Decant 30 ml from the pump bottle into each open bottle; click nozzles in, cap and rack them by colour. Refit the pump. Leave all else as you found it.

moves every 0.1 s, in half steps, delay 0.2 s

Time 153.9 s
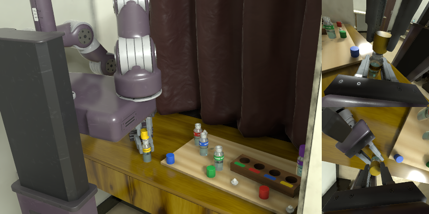C524 R473663546500600500598500481029e472537550 L474678540525526407404500474033e438601575

R501504495
R500506496
R499508498
R499508498
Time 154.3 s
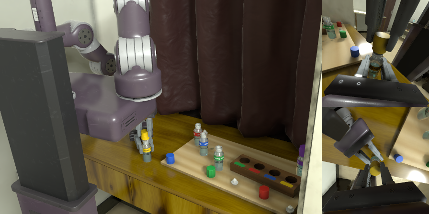C524 R473664545500600500598500480029e473537550 L474678540525526407404500474033e438601575

R499506498
R499504498
hold
hold
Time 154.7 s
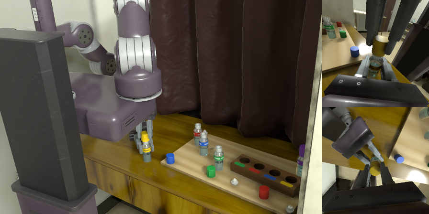C524 R473666545500600500598500480029e473539551 L474678540525526407404500474033e438601575

hold
hold
hold
R499502498
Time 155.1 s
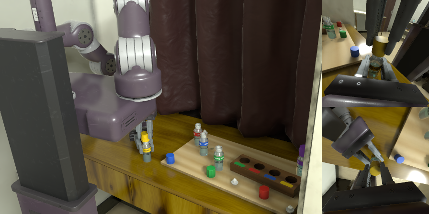C524 R473666545500600500598500480029e472539551 L474678540525526407404500474033e438601575

Re503506517
R500502500
hold
hold
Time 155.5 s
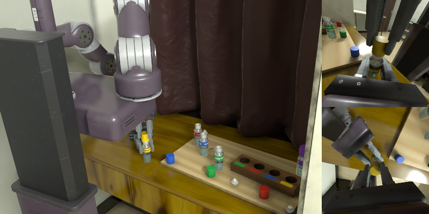C524 R473666545500600500598500480029e472539552 L474678540525526407404500474033e438601575

hold
R497502499
hold
hold
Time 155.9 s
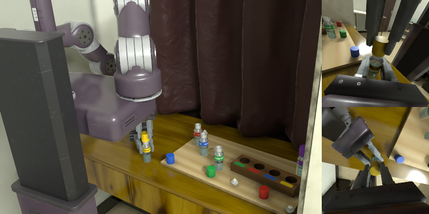C524 R473666545500600500598500480029e472539552 L474678540525526407404499474033e438602575

R500500496
hold
R501498495
R502498496
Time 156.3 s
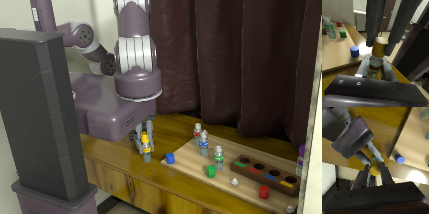C524 R473667545500600500598500480029e472540552 L474678540525526407404500474033e438601574

hold
R502500499
R500500500
R500500500
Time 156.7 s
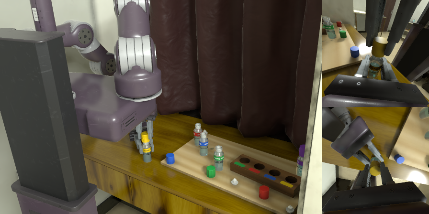C524 R473667545500600500598500481029e473540552 L474678540525526407404500474033e438601574

R498500501
hold
R496500500
R497500499
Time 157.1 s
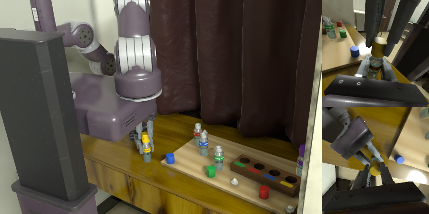C524 R473667545500600500598500480029e473540553 L474678540525526407404500474033e438601575

R500500496
hold
R499498498
hold
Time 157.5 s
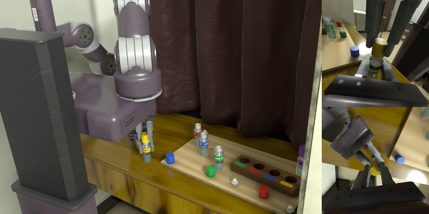C524 R473667545500600500598500480029e472540553 L474678540525526407404500474033e438601575

hold
R499504498
R499510498
hold
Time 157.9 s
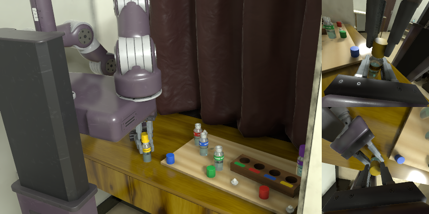C524 R473667545500600500598500480029e472540553 L474678540525526407404500474033e438601575

hold
R499502498500528500500
R499504498500558500500
R499504498500584500500
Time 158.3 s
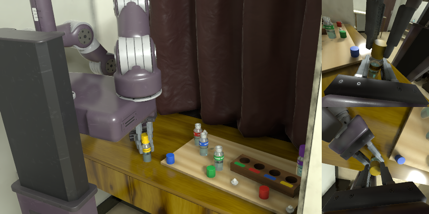C524 R473668545500600500598499479029e472541553 L474678540525526407404500474033e438601575

R499504498502600499500
R501504497502610499500
R501504497501612497500
R502504499499612498500
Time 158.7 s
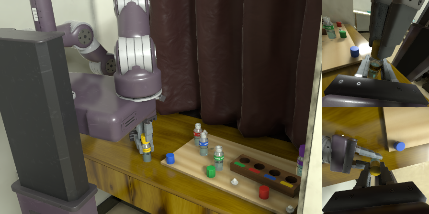C524 R473668545499600500558500419029e473542553 L474678540525526407404500474033e438602575

R501504497499612498500
R501504497498612497500
R501504497498614497500
R501504497498614497500
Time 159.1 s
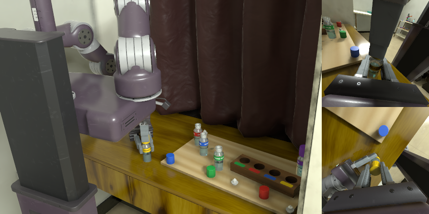C524 R473668545499600500492500400029e473542553 L474678541525526407404500474033e438602575

R501504497498612497500
R500504496498612497500
R500504496499612498500
R500504496499612498500
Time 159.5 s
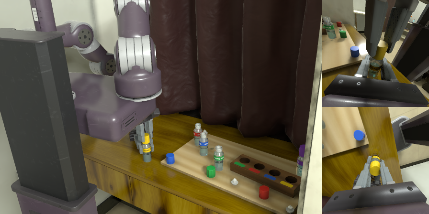C524 R473668545500600500422500437029e473542553 L474678541525526407404500474033e438602575

R501504497497612499500
R501504497497614499500
R500504496499614498500
R500504496499612498500
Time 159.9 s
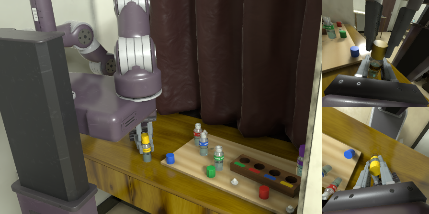C524 R473668545499600501403499523029e473542552 L474678541525526407404499474033e438602575

R500504496497612499500
R501506497497612499500
R501506497497614499500
R500506496497614499500
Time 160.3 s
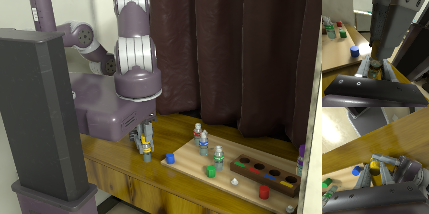C524 R473668545500600501441499581029e473542552 L474678541525526407404499474033e438602575

R500506496497612499500
R500506496497612499500
R500506496500614500500
R500506496500612500500
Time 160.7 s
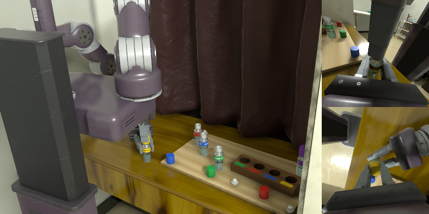C524 R473668545500600501518499598029e473542552 L474678541525526407404499474033e438602575

R500506496498610501500
R501506497498594501500
R500506496498574501500
R498506497498544501500
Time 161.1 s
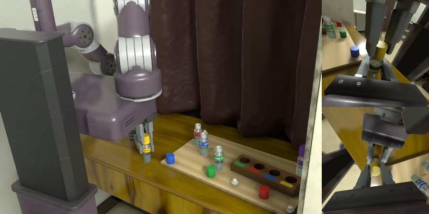C524 R473669545500600501582499557029e472542552 L474678540525526407404499474033e438601574

R498506497498516501510
hold
R499502498500496500500
R502498499500474500500
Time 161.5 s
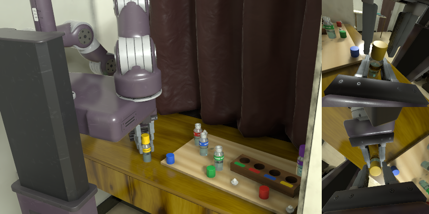C524 R473670545500600500594500534039e472543552 L474678540525526407404500474033e438601575

R499498498500448500500
R499498498501420502500
R499498498501402502500
R499498498498394501500
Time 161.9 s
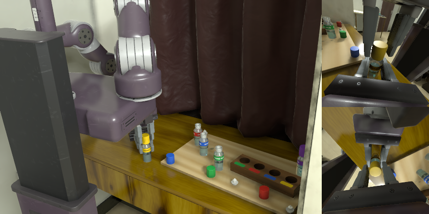C524 R473669545500600500577500564039e472543552 L474678540525526407404500474033e438601575

R499498498500392500500
R499498498501392502500
R501500497500392500500
R501500497500392500500
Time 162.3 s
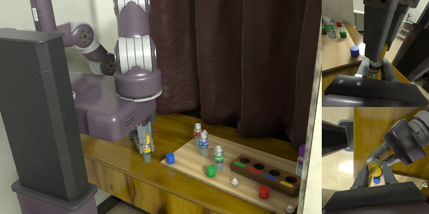C524 R473669545500600500519500598039e472543552 L474678540525526407404500474033e438601575

R499498498498392501500
R499498498498392501500
R500498500501392502500
R499500498501392502500
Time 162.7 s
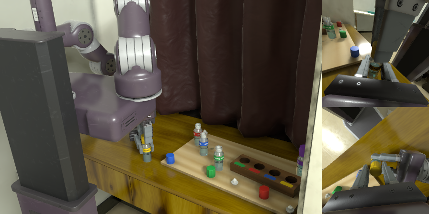C524 R473669545500600500444500583039e473543552 L474678540525526407404500474033e438601575

R499500498500392500500
R499498498500392500500
R499498498500392500500
R499498498500392500500
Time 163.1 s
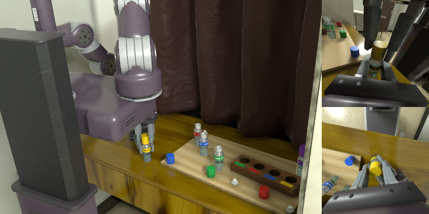C524 R473669545500600500402500519039e473543552 L474678540525526407404500474033e438601575

R499498498500392500500
R499498498500392500500
R499498498501394502500
R499498498501408502500
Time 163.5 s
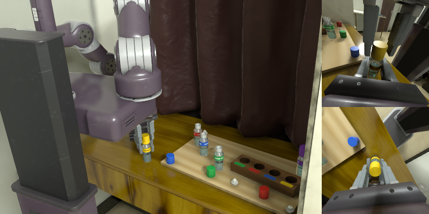C524 R473669545500600500424500436039e472543552 L474678540525526407404500474033e438601575

R500500500500430500500
R500500500500460500500
hold
hold
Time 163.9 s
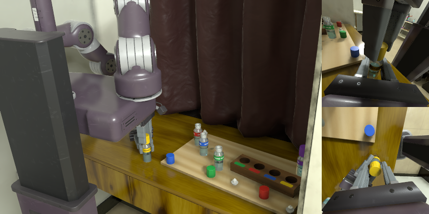C524 R473669545500600500464500407039e473543552 L474678540525526407404500474033e438601575

hold
R499498498500500500485 L499500498500500500494
hold
L499498498500500500494
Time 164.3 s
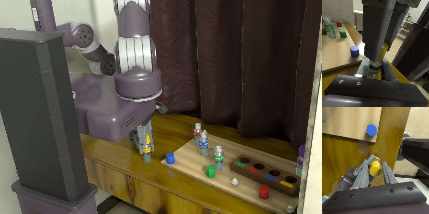C524 R473669545500600500466500406036e473543552 L474678540525526407404500474033e438601575

hold
R499498498500514500494
R499498498499540498500
R499500498501568497500
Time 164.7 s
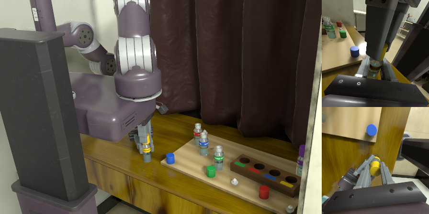C524 R473669545500600500463500407029e473543552 L474678540525526407404500474033e438601575

R499500498502590499500
R501500497500602500500
R501498497499608498500
R499500498499608498500
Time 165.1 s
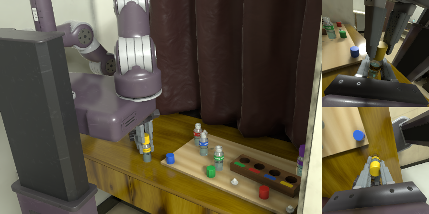C524 R473669545500600500423500437029e473543551 L474678540525526407404500474033e438601574

R499500498499608498500
R499500498499608498500
R501500497499608498500
R501500497499608498500
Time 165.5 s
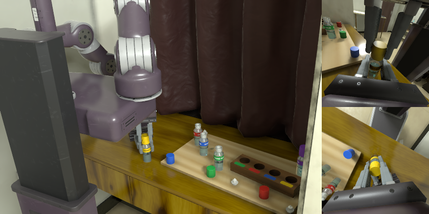C524 R473669545499600500401499510029e473543551 L474678540525525407404500474033e438602574

R501500497499610498500
R499500498499610498500
R499500498499608498500
R499500498499608498500
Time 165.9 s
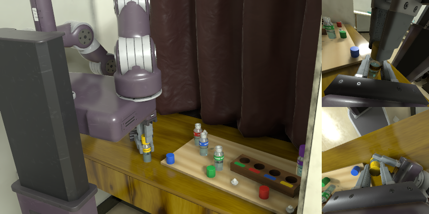C524 R473669545499600501438499578029e473543551 L474678540525525407404499474033e438602574

R501500497499608498500
R501500497499608498500
R501500497499608498500
R499500498497608499500
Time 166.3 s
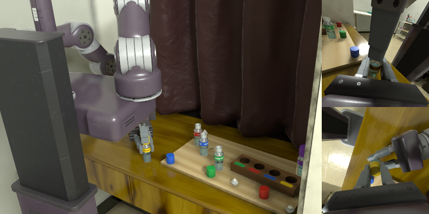C524 R473670545500600501511499599029e473543551 L474678540525525407404499474033e438602574

R499500498498608501500
R501500497500600500500 L500500500
R501500497500586500500
R499498498499560498500
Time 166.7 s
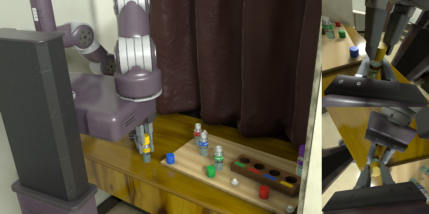C524 R473670545500600500577500564029e473543551 L474678540524526406403499475033e438602574

R500498500499532498500
hold
hold
hold
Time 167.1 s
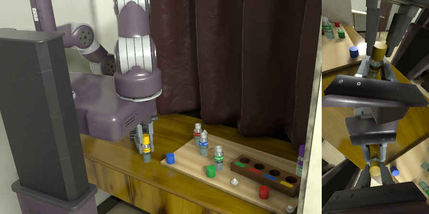C524 R473670545500600499593500535029e473543551 L474678540523526406403500476033e438602574

hold
L502500499
L503500498
hold
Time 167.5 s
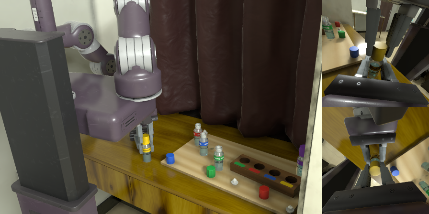C524 R473670545500600499593500535029e473543551 L474678540523526406403500476033e438602574

hold
L502500499500494500524
hold
hold
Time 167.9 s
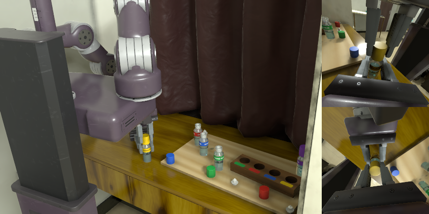C524 R473670545500600499594500535029e473543551 L474678540523526406403500476036e438602574

hold
R499496498 L500498500
R499480498 L496494512
R499462498 L493490530
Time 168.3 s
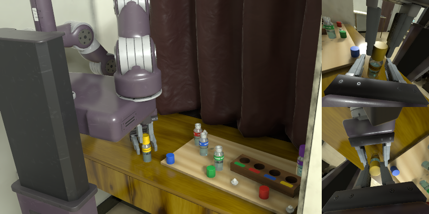C524 R473670545500600500594500533029e473543551 L474679540525526407404500474057e438602574

R501442495 L496484551500494500500
R506432491500500500500 L507482561500486500500
R522440482500502500500 L538482559500472500500
R541456468500506500500 L572486550502458499500
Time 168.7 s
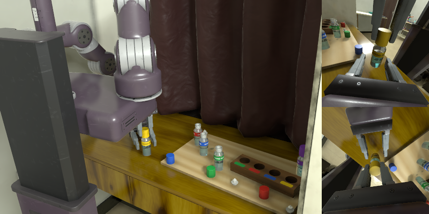C524 R473660545500600500594500533029e473536548 L474676549528526408404500470057e436601578

R569476449500508500500 L590488544502450499500
R592492432500510500500 L594490539500448500500
R605498422499512498500 L595490541500446500500
R607500421499512498500 L592492540500446500500
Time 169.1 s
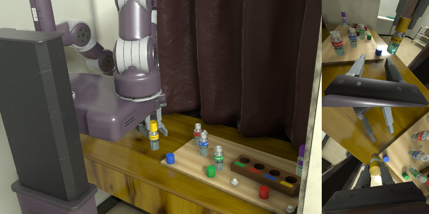C524 R487653535499600501596501528029e490526540 L491673560558526423420500440057e435599580

R608500423499512498500 L584492538500450500500
R609500425498512497500 L574492533500454500500
R613500432498510497500 L555492525502464499500
R614500438499510498500 L536494518502476499500
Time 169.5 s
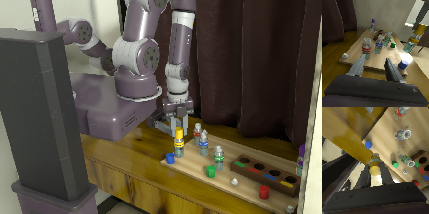C524 R508653521499600501598501521029e511526529 L507672568579526444442499418057e438597577

R619500445499510498500 L517498509500488500500
R623498452498510497500 L504498502
R626498457498508497500
R627500458499508498500
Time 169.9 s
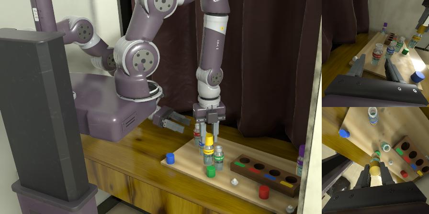C524 R533653508499600501599501513029e529526509 L514672571586526456455500411057e440596575

R627500458500508500500
R629498455499508498500
R626498454499508498500
R626498457499508498500
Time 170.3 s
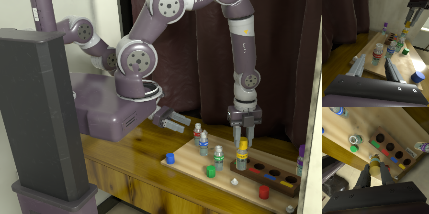C524 R559653500499600500600501508029e538529497 L514671571586526456455500411057e440596575

R618500459501508497500
R606502462501506497500
R573510474499504498500
R540518485499502498500
